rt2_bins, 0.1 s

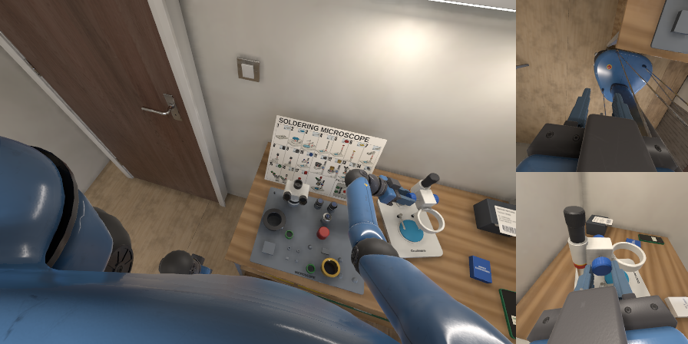R 598 -386 170, 16 -92 -36, -93 -27 26, 34. L 138 223 148, 5 0 -100, 0 -100 0, 42. Base. Camera 95 20 941, 49 15 -86, 30 -95 0

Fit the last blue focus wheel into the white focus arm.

0 128 126 126 128 128 128 184 128 128 128 128 128 128 141 128 128 128
